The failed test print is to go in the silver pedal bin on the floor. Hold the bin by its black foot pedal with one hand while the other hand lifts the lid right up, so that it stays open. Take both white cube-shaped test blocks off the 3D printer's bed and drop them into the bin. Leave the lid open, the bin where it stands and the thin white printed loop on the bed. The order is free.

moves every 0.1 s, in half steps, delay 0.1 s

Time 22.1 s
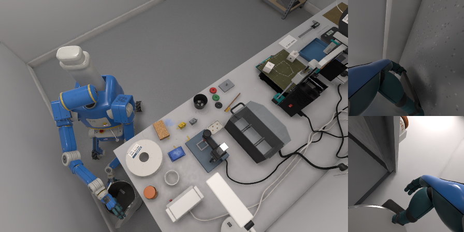C566 R412815233555564446544423454075t515502625i521593625m504592625e311827315 L353964275548581466557500582096t515514622i521397624m504394625e398879356

R469482516500494516500 L490446515t501499501
R487484508498490528500 L491446519500502502500
R494478499495486536500 L497448524499506510500
R492474497495484538500 L500448530497512518500t500489502i500508502m501506500
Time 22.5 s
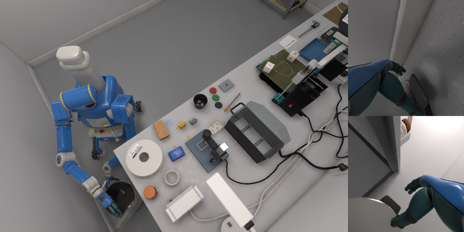C566 R407813235549570447555429457080t515499624i521594625m504594625e303824313 L351954278547581466558501581096t516513623i521395624m504394625e405880356

R488464496495484538500 L505444537497518524500i500510501m501512500
R484456498493484537500 L508438544496520528500i500508501e595494528
R482448501491484537500 L511434548494520527500t499496500i500504500m500505500e596488532
R477442505491484537500 L509434550492520527500t499497500i500503500e588486535
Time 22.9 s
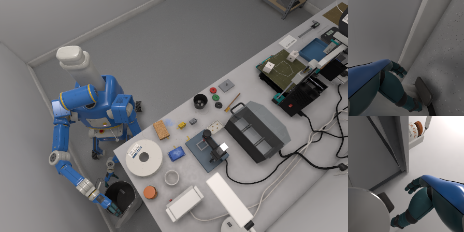C566 R404807234536578448575443467080t515499624i521594625m504594625e303808311 L351943285530586459566512574082t516502625i521404625m504405625e421880361

R472436512491482537500 L509432548490520527500t500491501i500506501m500502500
R465430515489482537500 L511432548490518527500t500500499i500500501m500501500
R457428518489482537500 L513430548486518524500t500502499i500498500
R450422521489482537500 L515426549485520522500
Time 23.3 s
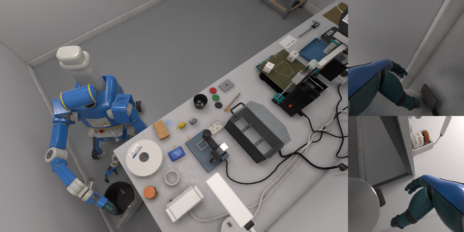C566 R398795236522581446590462480080t515499624i521594625m504594625e305796312 L352931294508587452571529564076t515498625i521407626m504406625e437877368

R443418528489482537500 L519426549481522519500t500502500
R439416534491482535500 L524426546479522517500
R432414539491482535500 L528430544476522513500
R425416542493482535500 L533432539477524507500e559462551
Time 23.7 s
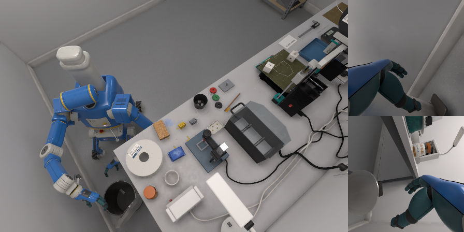C566 R387780241510581443598483493080t515499624i521594625m504594625e304783315 L356917303490580441574545549080t515501624i521406626m504406625e450873379

R421420545495482536500 L539436538477526505500e558456547
R419424547497482534500e482434526 L544436533477526503500
R414428550497482534500 L546440533479528503500
R411432554499482532500 L548442529480528501500
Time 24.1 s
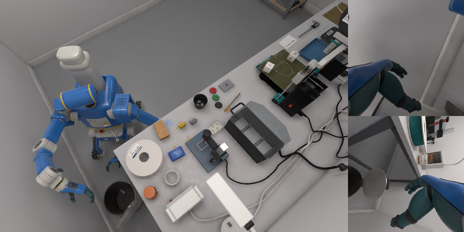C566 R372765249498580440600506506080t515499624i521594625m504594625e301771319 L363904310477570433579554529080t515501624i521406626m504406625e461865389

R409438556503482533500 L550444529482530501500
R411442556506482531500 L550446529484530502500
R411450556506482531500 L549448527486528502500
R418458553506482527500 L543456524490526503500
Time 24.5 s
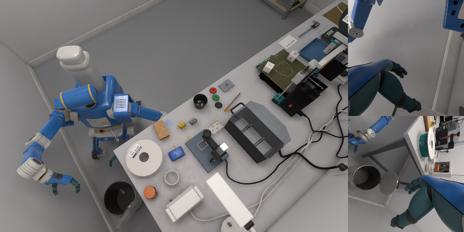C566 R354754260489579440595527518080t515499624i521594625m504594625e296762324 L372893315462562431582557506080t515501624i521406626m504406625e468857401

R431470543507486521500 L532464519492520503500
R451478531506490515500 L522474513493514503500
R473490516 L511484508
hold
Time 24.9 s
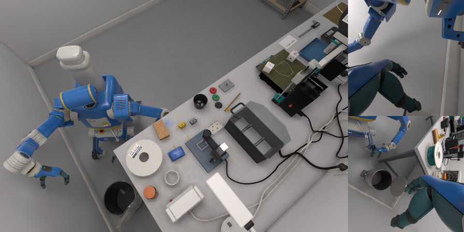C566 R342749267484580442588538528080t515499624i521594625m504594625e293757327 L378887319453558433581558493080t515501624i521406626m504406625e470853409

R498498502
L500498500
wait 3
R497498504
hold
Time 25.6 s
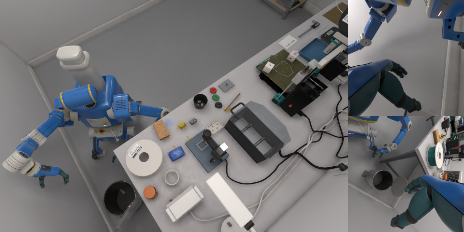C566 R342749268484580442588538528080t515499624i521594625m504594625e292756327 L378887319453558433581558493080t515501624i521406626m504406625e470853409

hold
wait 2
R498492502 L498492500
R498482502e503482505 L498482500e500486498
R498470502e502468502 L500470500e500474498
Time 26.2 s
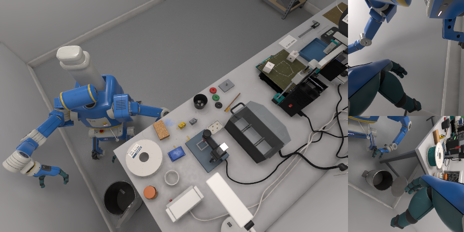C566 R342749268484580442588538528080t515499624i521594625m504594625e292756327 L378887319453558433581558493080t515501624i521406626m504406625e470853409

R498458502e500458500 L500458502e498462500
R498450502e506452503 L500450502e500454500
R498440502e517444509 L498440502e505448497
R498444502e515448506 L500444500e503450496
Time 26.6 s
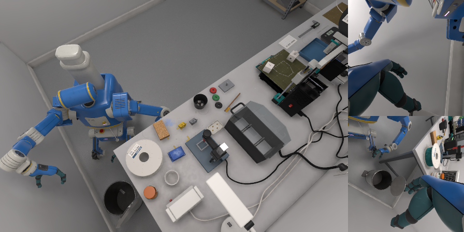C566 R342742268483580442588538528080t515499624i521594625m504594625e293749328 L378880319453558433581558493080t515501624i521406626m504406625e470846409

R498452502e504456501 L500452500e500456498
R498458502e498458498 L500458500e498458500
R498458502500500500500e498458498 L498458502e498460500
R499452504e504456501 L498452502e498458500
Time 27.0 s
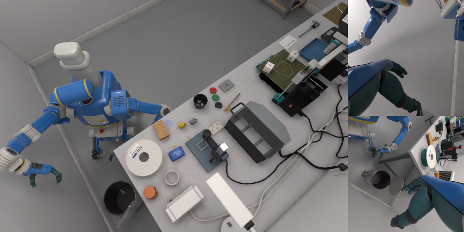C566 R342732268483580442588538528080t515499624i521594625m504594625e294740329 L378870319453558433581558493080t515501624i521406626m504406625e471837409

R500454502e502456498 L500454500e498456500
R498452502e502454500 L500450500e500454498
R498452502e500456500 L500452500e500456498
R498452502e500456498 L498452502e498456500
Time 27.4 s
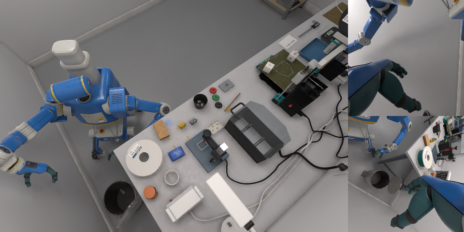C566 R342724268483580442588539528080t515499624i521594625m504594625e294731329 L378862319453558433581558493080t515501624i521406626m504406625e471828409

R498452502e500454498 L500452502e498456500
R498452502e502454500 L498452502e500454498
R497452504e502454500 L500452500e500456498
R497452504e502456500 L498452500e500456498
